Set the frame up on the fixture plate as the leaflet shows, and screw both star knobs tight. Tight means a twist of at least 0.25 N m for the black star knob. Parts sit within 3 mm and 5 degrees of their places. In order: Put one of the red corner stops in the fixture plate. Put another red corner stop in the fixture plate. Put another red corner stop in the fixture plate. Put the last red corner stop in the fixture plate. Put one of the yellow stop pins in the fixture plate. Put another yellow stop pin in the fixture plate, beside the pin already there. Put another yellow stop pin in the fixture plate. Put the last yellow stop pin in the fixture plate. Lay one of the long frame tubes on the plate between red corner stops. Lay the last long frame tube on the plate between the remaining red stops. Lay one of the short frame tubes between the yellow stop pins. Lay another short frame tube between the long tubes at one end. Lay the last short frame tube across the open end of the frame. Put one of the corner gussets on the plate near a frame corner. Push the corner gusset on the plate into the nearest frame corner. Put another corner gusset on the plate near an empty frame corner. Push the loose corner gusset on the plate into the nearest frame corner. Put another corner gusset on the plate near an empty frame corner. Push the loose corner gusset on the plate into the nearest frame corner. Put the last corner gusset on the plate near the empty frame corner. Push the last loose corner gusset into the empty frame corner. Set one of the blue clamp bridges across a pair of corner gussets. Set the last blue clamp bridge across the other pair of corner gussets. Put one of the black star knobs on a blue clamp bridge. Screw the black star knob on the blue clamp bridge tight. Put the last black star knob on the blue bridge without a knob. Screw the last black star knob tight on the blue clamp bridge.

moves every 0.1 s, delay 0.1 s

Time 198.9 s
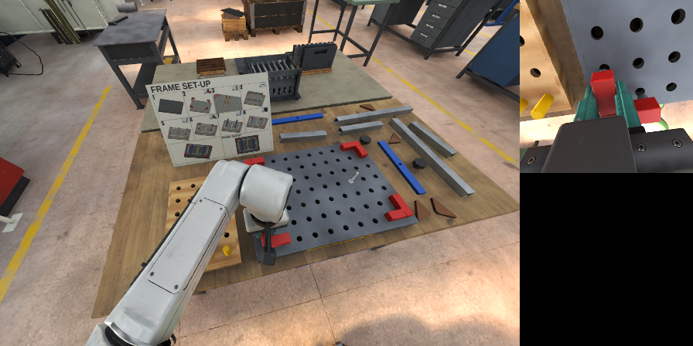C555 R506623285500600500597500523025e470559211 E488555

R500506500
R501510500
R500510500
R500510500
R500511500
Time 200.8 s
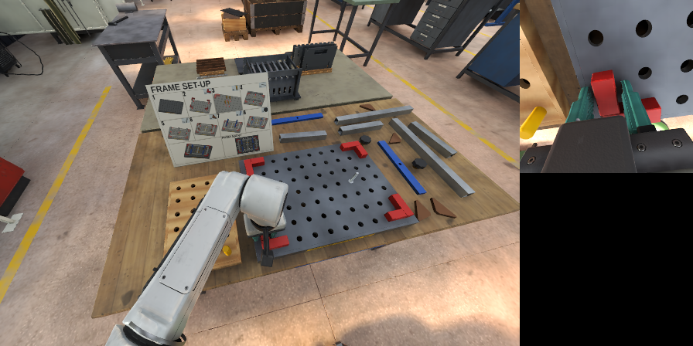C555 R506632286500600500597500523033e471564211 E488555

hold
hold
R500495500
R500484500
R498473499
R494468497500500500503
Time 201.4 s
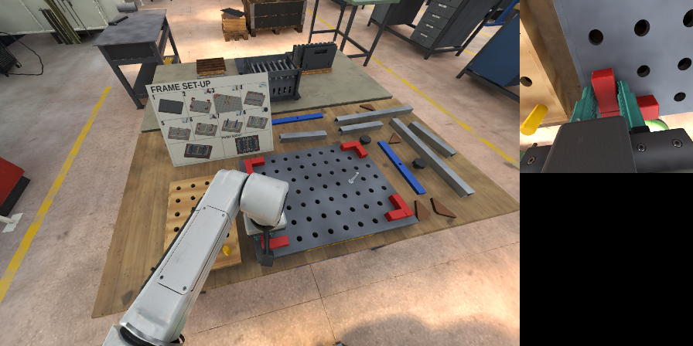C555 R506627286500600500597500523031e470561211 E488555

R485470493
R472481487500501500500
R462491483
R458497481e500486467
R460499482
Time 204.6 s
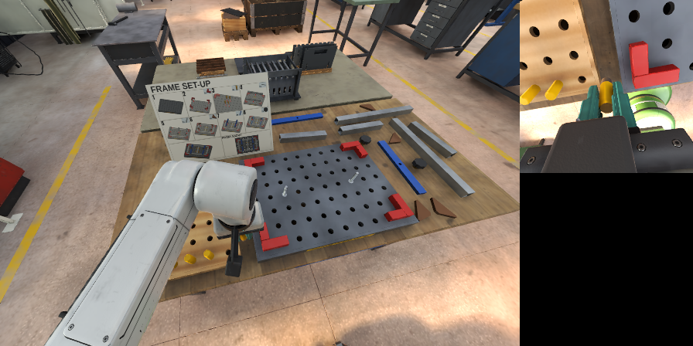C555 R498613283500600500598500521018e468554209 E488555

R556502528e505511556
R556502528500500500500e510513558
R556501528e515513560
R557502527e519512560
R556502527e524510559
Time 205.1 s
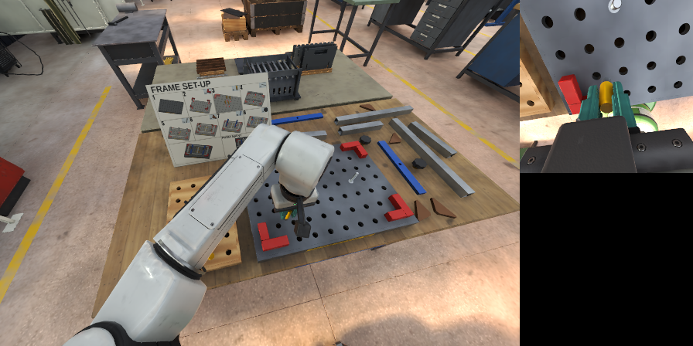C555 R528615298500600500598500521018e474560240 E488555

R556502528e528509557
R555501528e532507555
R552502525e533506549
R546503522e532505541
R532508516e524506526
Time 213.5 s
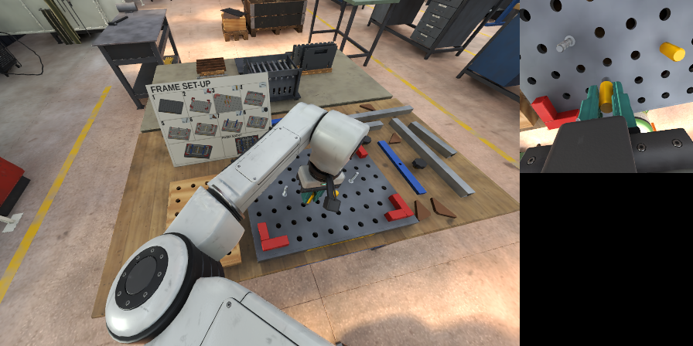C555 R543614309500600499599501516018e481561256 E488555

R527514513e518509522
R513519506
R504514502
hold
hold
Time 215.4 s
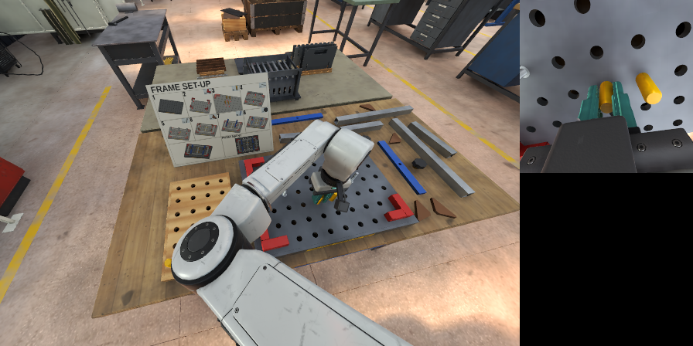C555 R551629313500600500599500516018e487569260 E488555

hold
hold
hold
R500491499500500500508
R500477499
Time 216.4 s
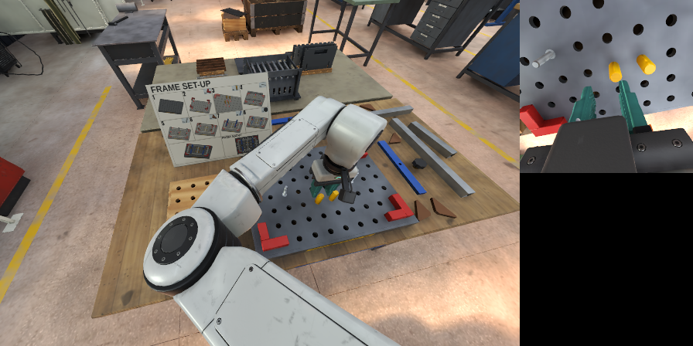C555 R543612310500600500599500515033e480561256 E488555

R446500475500502500500e473493446
R442502473e476491442
R441503472500502500500e481491440
R442503473500502500500e486491442
R442503473499502501500e490490445
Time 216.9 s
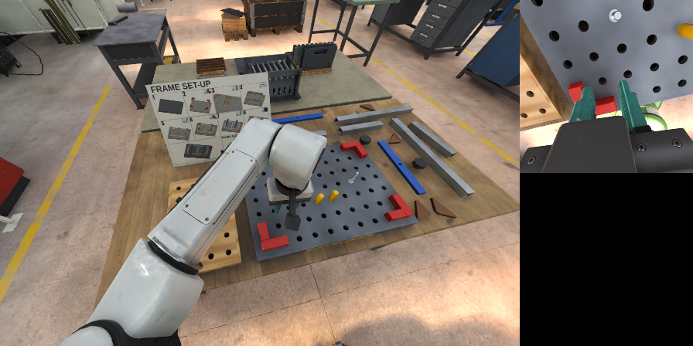C555 R513613295500600500599500512033e469557225 E488555

R441503473499502501500e494491447
R441503473500502500500e497489450
R441503473500502500500
R442503473500502500500
R442503473500502501500
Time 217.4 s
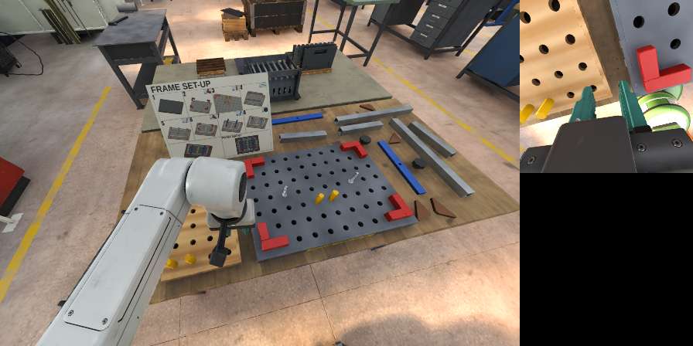C555 R479615279500600500600500508033e469552199 E488555

R442503473500502501500e504491469
R447502475e504492475
R454502479500501500500e503494483
R468501485
R486500493
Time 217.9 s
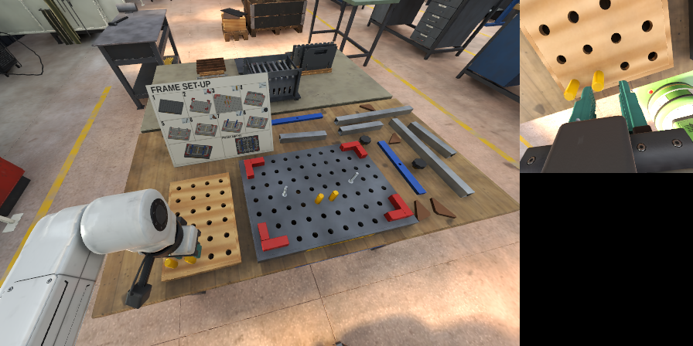C555 R457617269500600500600500505033e471549188 E488555

hold
R500500500
R500500500
R500505500
R501514501
R501521502
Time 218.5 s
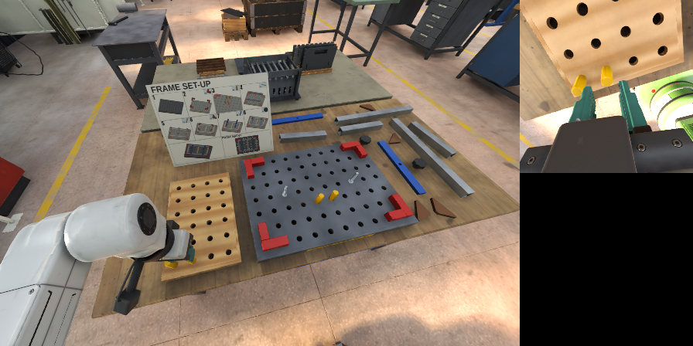C555 R456618268500600500600500506033e471550188 E488555

R500525501
R501525500
R500521500
R500514500500500500475
R500507499
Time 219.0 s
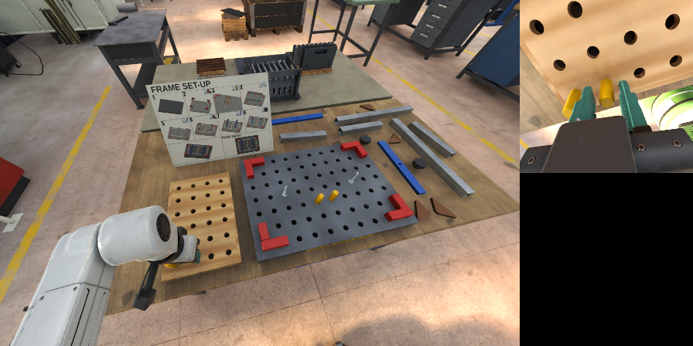C555 R456630269500600500600500506033e473557189 E488555

hold
hold
hold
hold
hold
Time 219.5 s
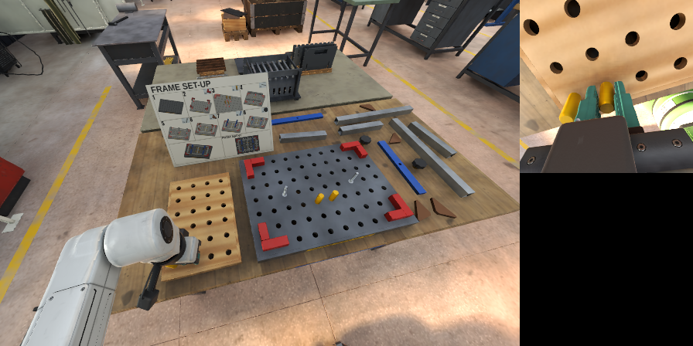C555 R456631268500600500600500506019e473557189 E488555

hold
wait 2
R500487500e497490499
R501475501
R505467504
R511466508
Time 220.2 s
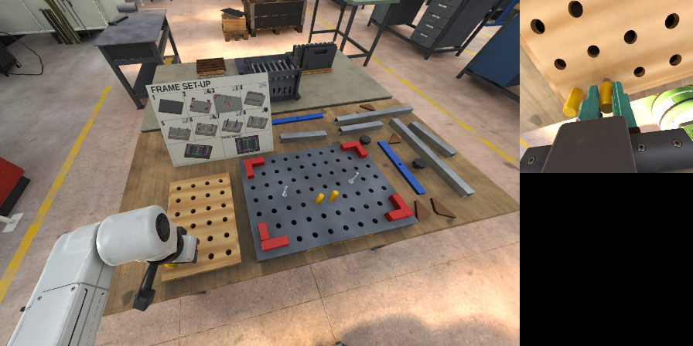C555 R456625269500600500600500506018e471552189 E488555

R524472518
R537483528e492493525
R546489535
R548490537
R550491537
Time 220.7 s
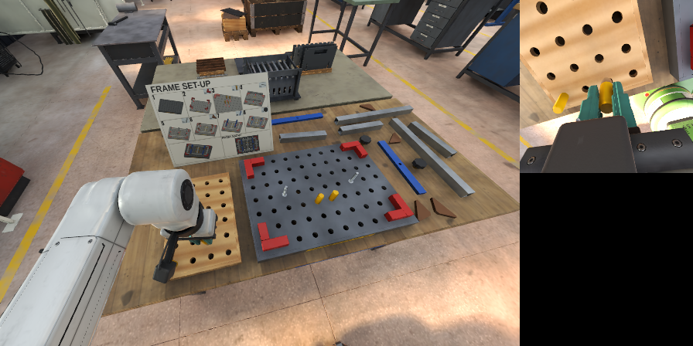C555 R473613282500600500600500506018e467549202 E488555

R550492538e498503547
R550491538e500500551
R550491537e503500553
R550491537e507502554
R550491538e511500557
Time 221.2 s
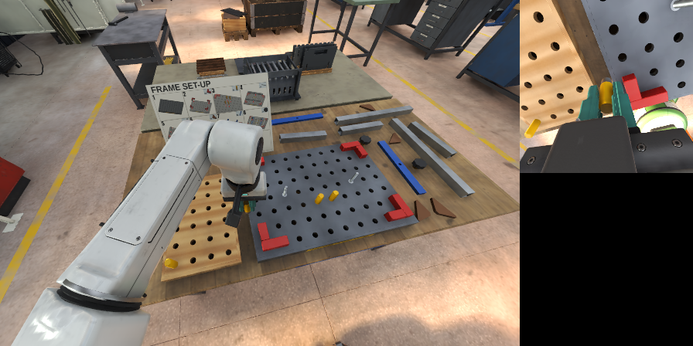C555 R499609302500600500600500506018e468550229 E488555

R550491538e515498558
R550491537e518497556
R550491537
R550492537
R549497537
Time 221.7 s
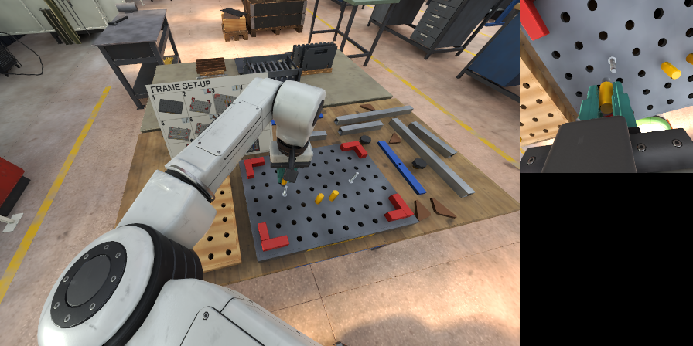C555 R526605323500600499600500506018e478549259 E488555

R546506535e532501546
R536521527
R525533518
R512535510
R504529504
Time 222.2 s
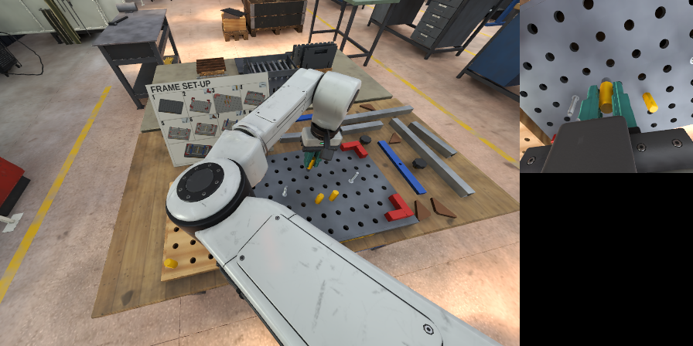C555 R545614337500600499600500506018e492555275 E488555

R500516500
R500505499
hold
hold
hold
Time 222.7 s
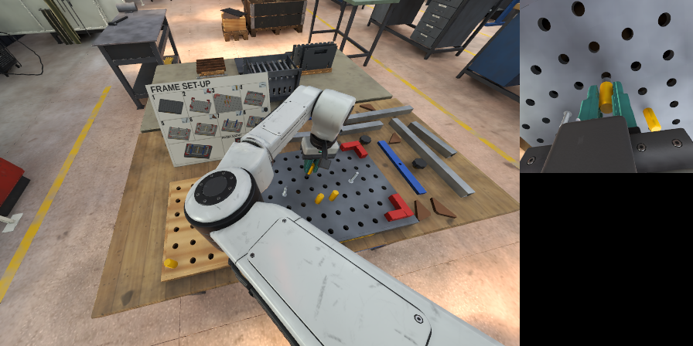C555 R545620337500600500600500506018e492557274 E488555

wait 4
R500506500
R500512500
R500513500e502504500
R500511500e502503500
R500512500e502504500
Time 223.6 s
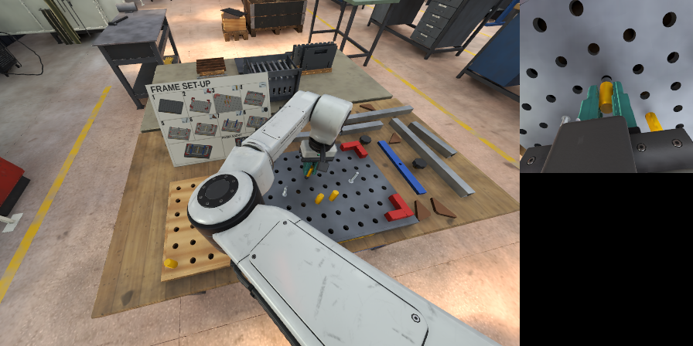C555 R545625338500600500600500505018e493559274 E488555

R500514500
R500508500
R500502499
hold
hold
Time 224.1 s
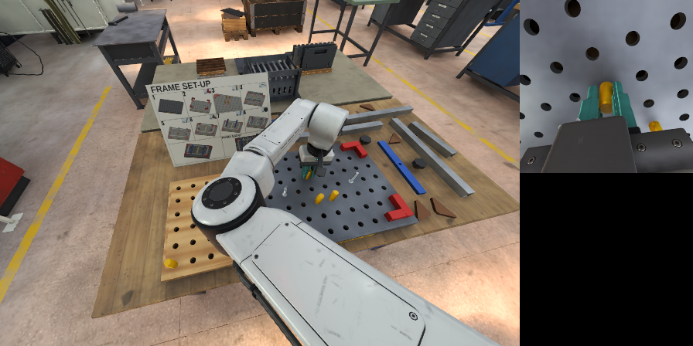C555 R545629338500600500600500506018e493561274 E488555

R500499500
hold
hold
hold
R500500500500500500515
R500500500500500500507
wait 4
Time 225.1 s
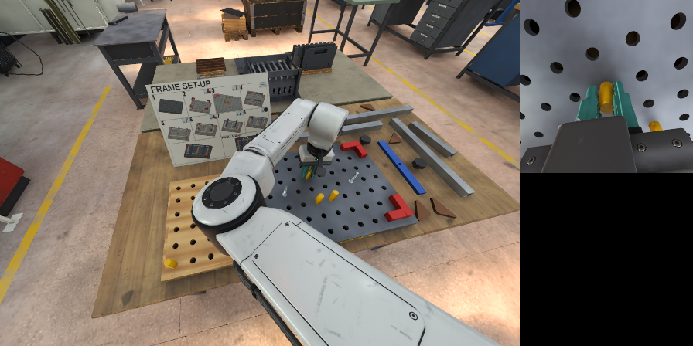C555 R545629338500600500600500506025e493561274 E488555

R500494499500500500508
R500480499
R498467498
R494461496
R485466489e484481491
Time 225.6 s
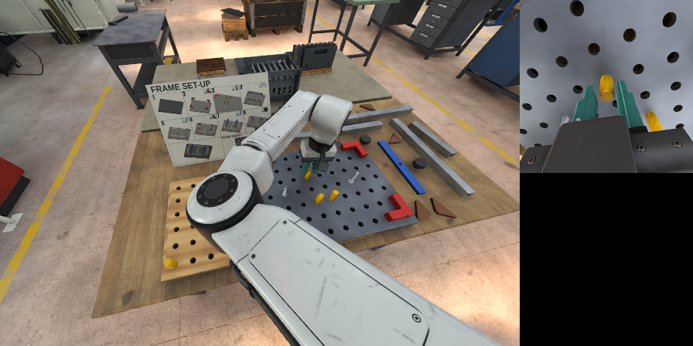C555 R544619337500600500600500506033e491556273 E488555

R470480479500499500500e476489476
R457494470e469495461
R449501464500499500500
R446502462
R445502461499499500500
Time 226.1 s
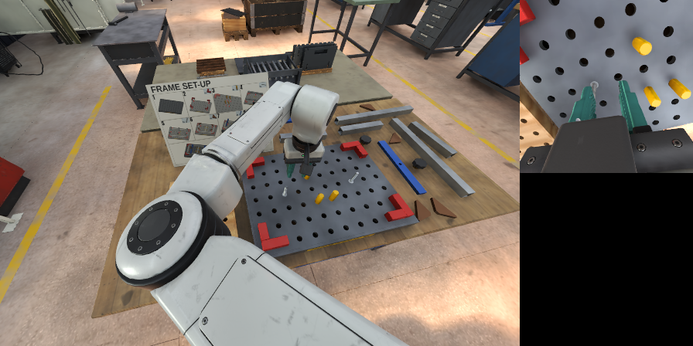C555 R525612323500600501600500507033e476553252 E488555

R446502462499499500500e478497444
R446503462500499500500e482494444
R445503462500498500500
R445502462
R445503461499499501500
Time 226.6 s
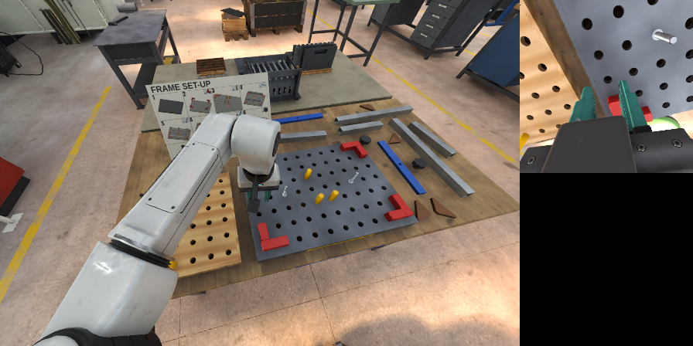C555 R496614303500600501600500509033e468552222 E488555

R445503461499499501500e497493451
R445502462e499491454
R446502462500499500500e502493457
R446502462500498500500e504495461
R446503462e505495466
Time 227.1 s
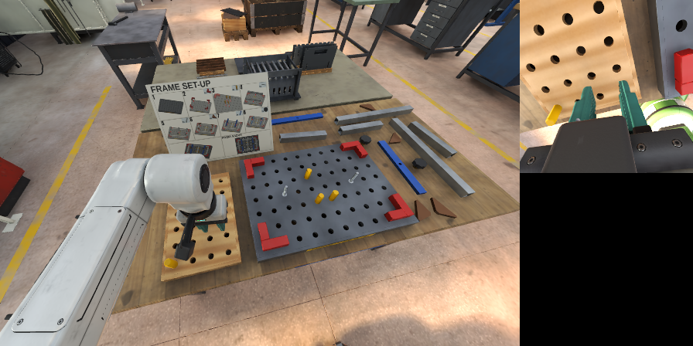C555 R467615282500600500599500511033e468549198 E488555

R448503464
R454502468
R465501476
R482500487
hold
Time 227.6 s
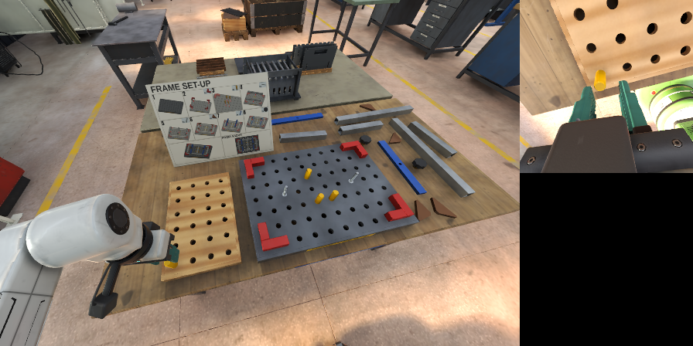C555 R444617265500600500599500512033e470548188 E488555

hold
hold
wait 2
R501500501500499500500
hold
hold
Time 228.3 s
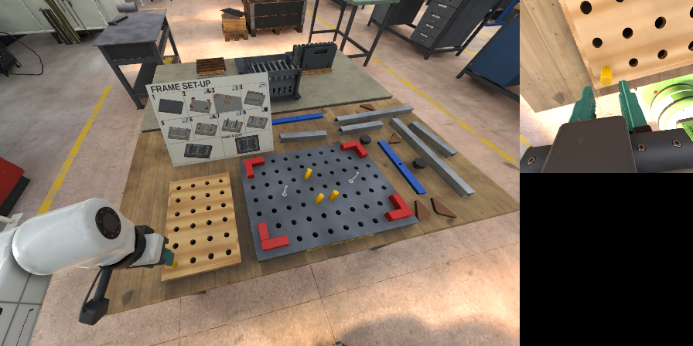C555 R444616265500600500599500513033e470548188 E488555

hold
R500514500
R500529501e502513505
R500535501
R500529500500501500475
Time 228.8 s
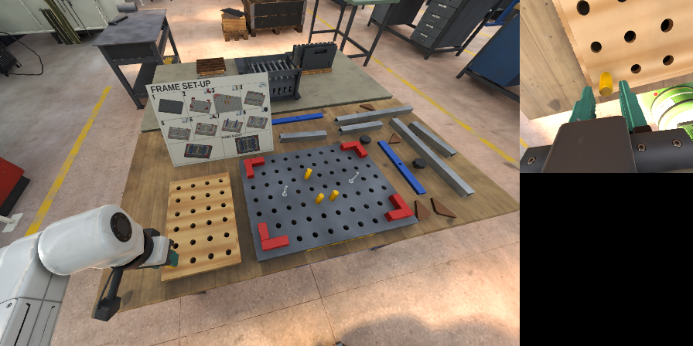C555 R444626266500600500599500513033e471552189 E488555

R500518499
R500506500
hold
hold
hold
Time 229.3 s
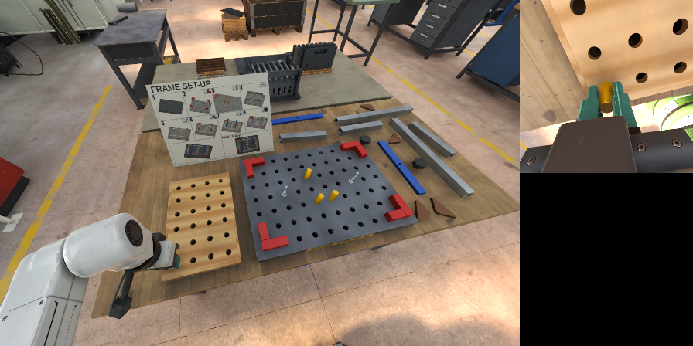C555 R444631266500600500599500512018e472555190 E488555

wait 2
R500487500
R501474501
R507465504
R515466509e495481500
R530474519e494486509
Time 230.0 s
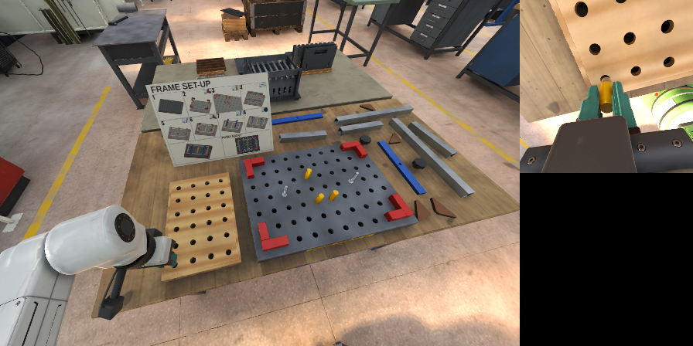C555 R447619268500600500599500512018e470549189 E488555

R544484528e494494518
R552491533e494499525
R554491535
R556492536
R556492536
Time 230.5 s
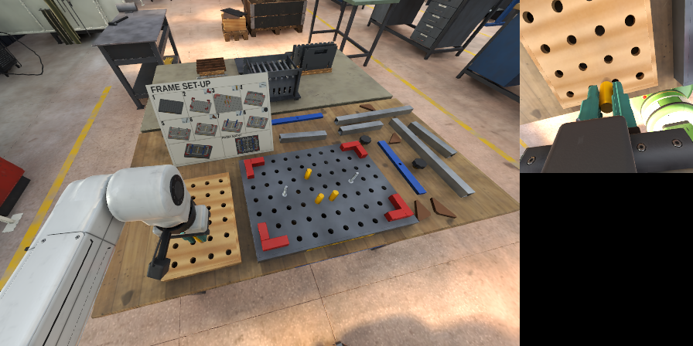C555 R473613285500600500599500512018e467548203 E488555

R556492535e498502545
R556492536e500500549
R556492536e503501552
R556492536e507503554
R556492535e511502556
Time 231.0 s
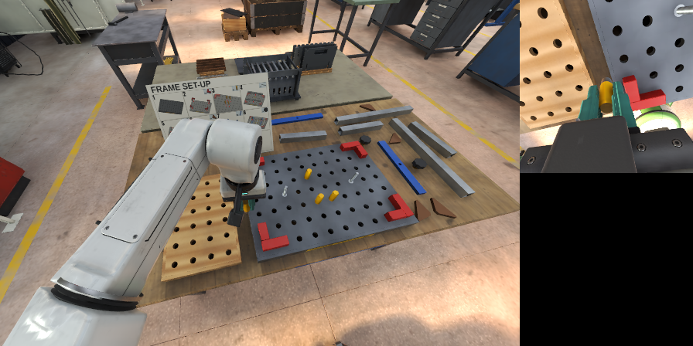C555 R499609302500600500599500512018e468549229 E488555

R556492535e516502558
R556492536e520500558
R555492536e524499557
R555492535e528497556
R556493535e533496555
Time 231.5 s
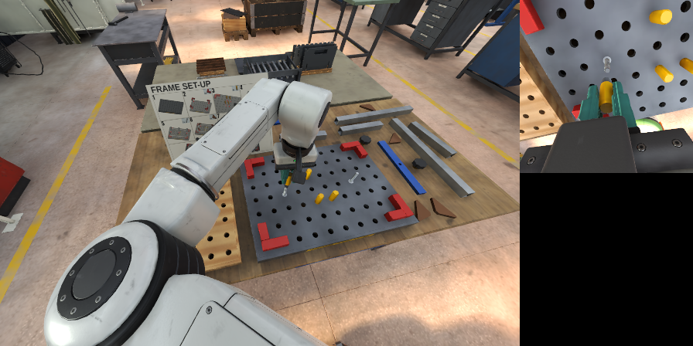C555 R529605322500600499599500512018e479549260 E488555

R556496535
R553503534
R542520527
R529534519e527515520
R515537510e516516508
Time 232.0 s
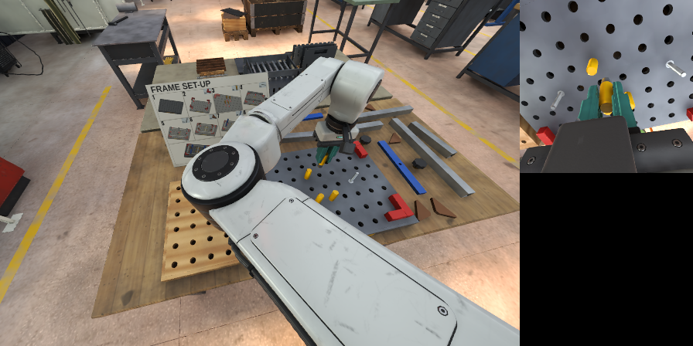C555 R555609338500600499599500512018e497552281 E488555

R506530504
R501518501
R499506500
hold
hold
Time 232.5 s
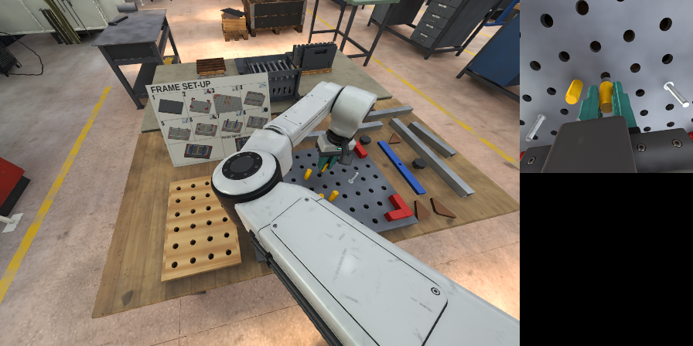C555 R557620340500600500599500512018e499556282 E488555

hold
hold
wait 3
R500506500
R500512500500499500500
R500513500
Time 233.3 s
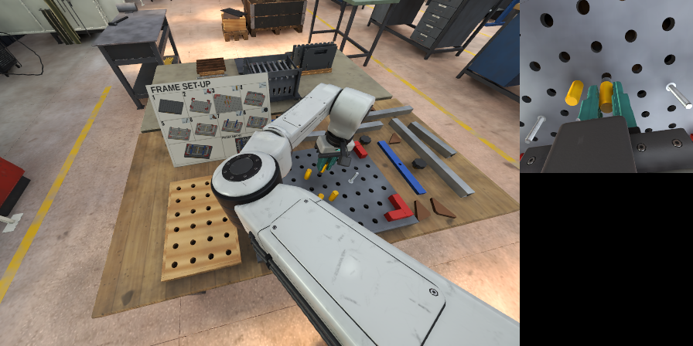C555 R557623340500600500599500512018e500558281 E488555

R500511500
R500512500
R500513499
R500508499
hold
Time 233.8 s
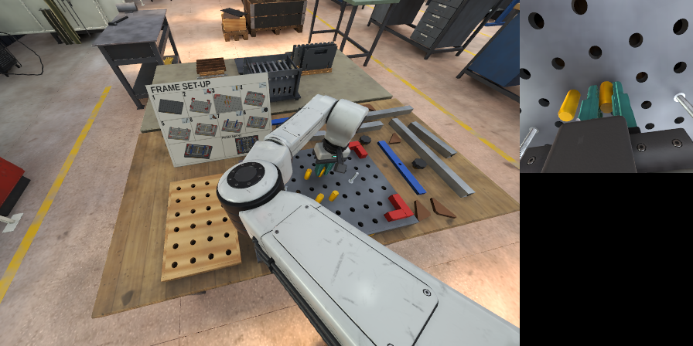C555 R557629340500600500599500513018e501561281 E488555

hold
R500499500500500500500
hold
hold
hold
R500500500500500500515
R500500500500500500507
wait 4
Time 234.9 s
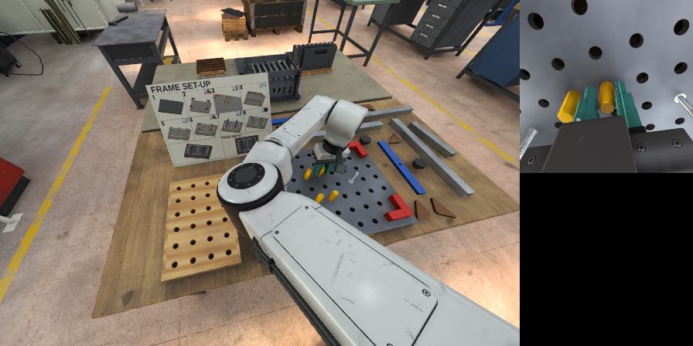C555 R557629341500600500599500513025e501561281 E488555

R500493499500500500519
R500479499
R500467500
R500466500
R500473500
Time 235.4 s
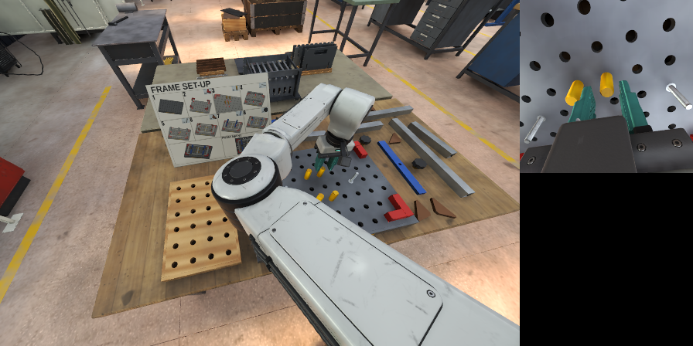C555 R557618340500600500599500513043e499557281 E488555

R501486500
hold
R500500500
Re499496501
hold
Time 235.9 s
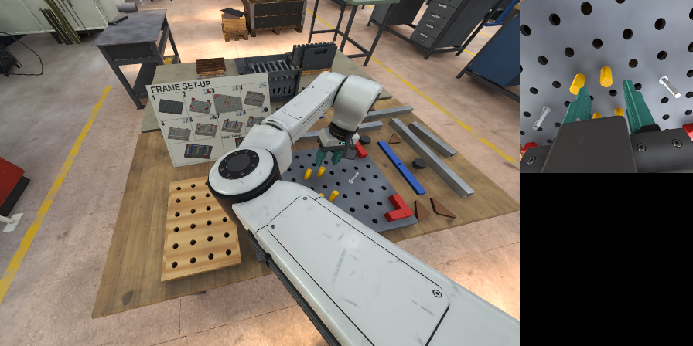C555 R557614341500600500599500513044e499554282 E488555

hold
B500499500
B502494500
B505487500
B508480500
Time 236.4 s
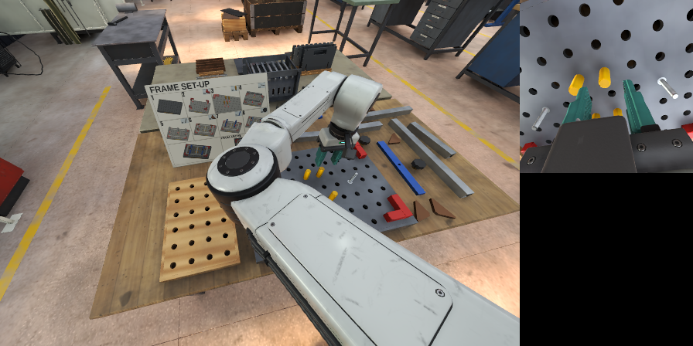C555 R557614341500600500599500513044e499554282 E488555

B511472500
B514465500
R501500500 B516459500
B518453500
B520448500
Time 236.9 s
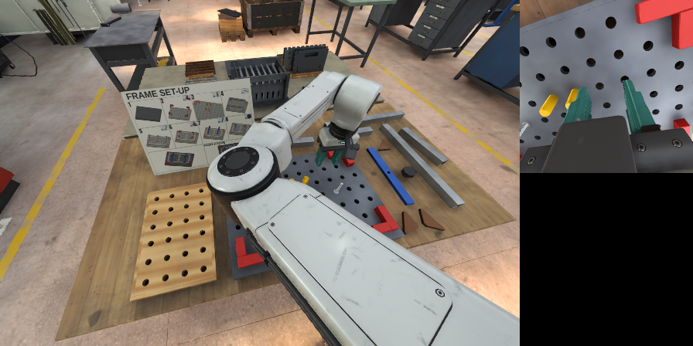C555 R557614341500600500599500513044e499554282 E488555

B522443500
B523440500
B524437501
B525436500
B525435500
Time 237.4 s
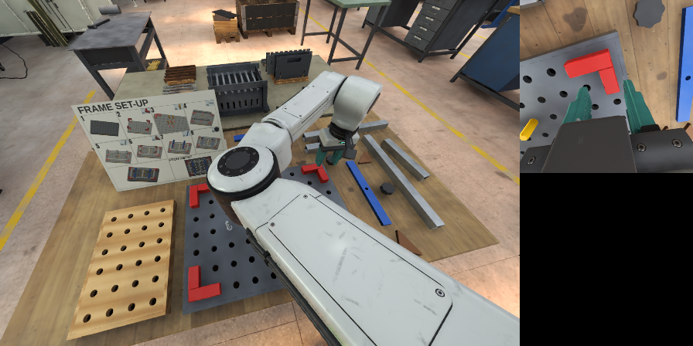C555 R557614340500600500599500513044e498554282 E488555

B525435500
B524437500
B523439500
B522442500
B521446500
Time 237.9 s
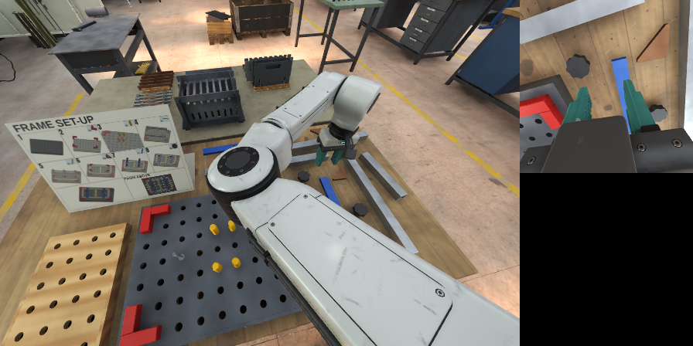C555 R557614340500600500599500513044e498554282 E488555

B519450500
B517456500
B515463500
B512469500
B509476500
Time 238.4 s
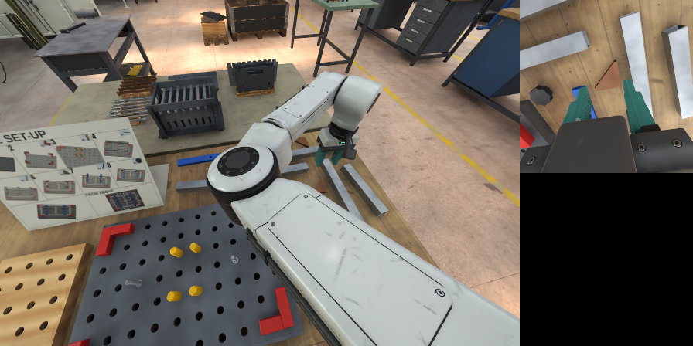C555 R557614340500600500599500513044e499554282 E488555

B506484500
B503492500
hold
hold
hold
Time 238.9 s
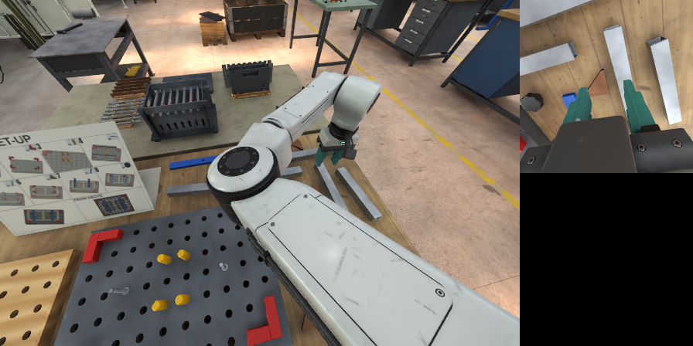C555 R557614340500600500599500513044e499554282 E488555

R502500498
R510503491500497500500
R519507483500494500500
R522508480500494500500
R519506483500495500500
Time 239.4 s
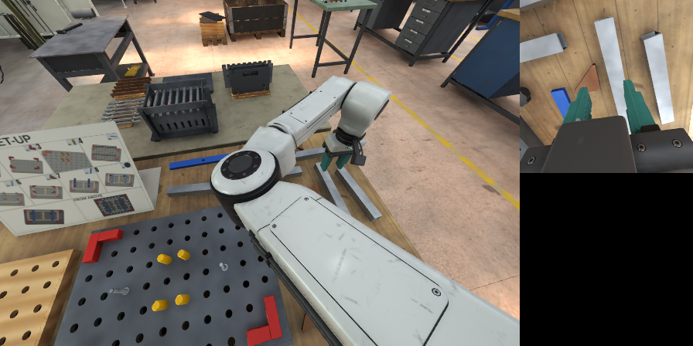C555 R564616335500600500598500519044e500557282 E488555

R512503490500497500500
hold
hold
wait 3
R501500500
hold
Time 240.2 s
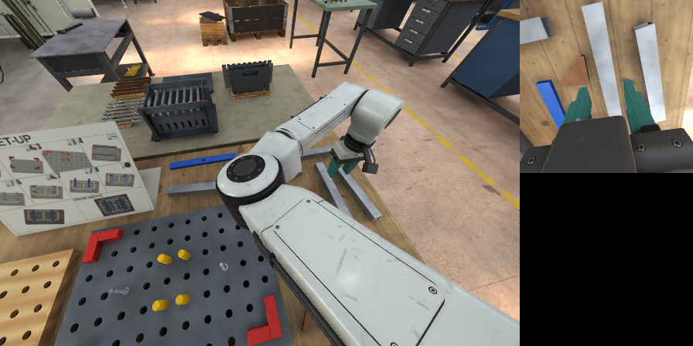C555 R567617332500600500598500522044e501558282 E488555

hold
hold
R503506487
R506513473500499500500e494509491
R508519461e492514486
R509522455e493517484
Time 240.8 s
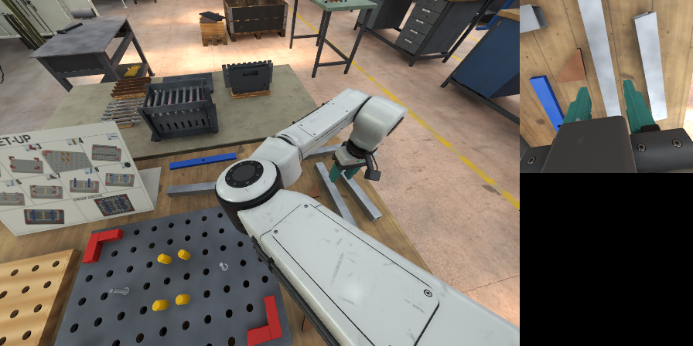C555 R568621325500600500597500522044e499562279 E488555

R509522455e495518484
R508520461
R505522474
R503525487499500500500
R501526496
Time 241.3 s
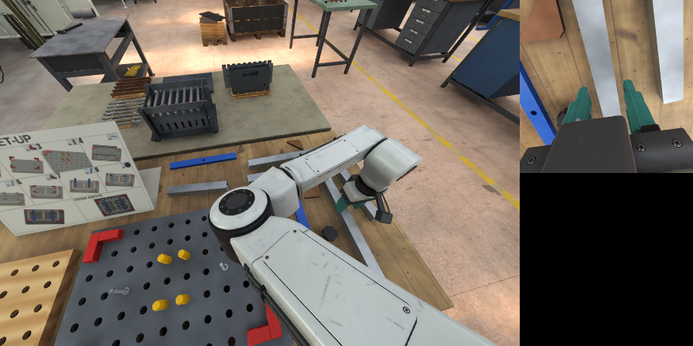C555 R572633307500600500597500522044e498571272 E488555

R501523499500500500474
R500514500
hold
hold
hold
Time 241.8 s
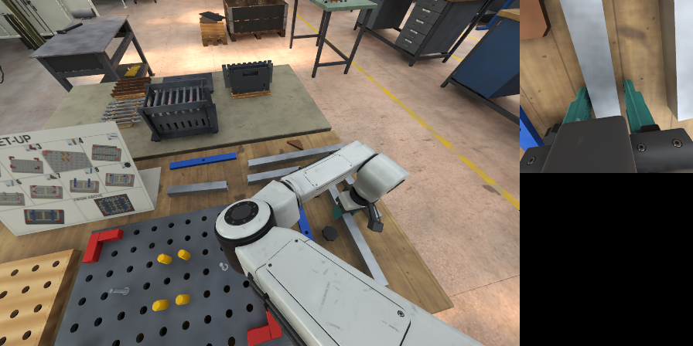C555 R573641306500600500597500522036e499574270 E488555

hold
hold
hold
R499485499500502500500e496490504
R495470498500504500500e491482505
R482462495500507500500e480477496
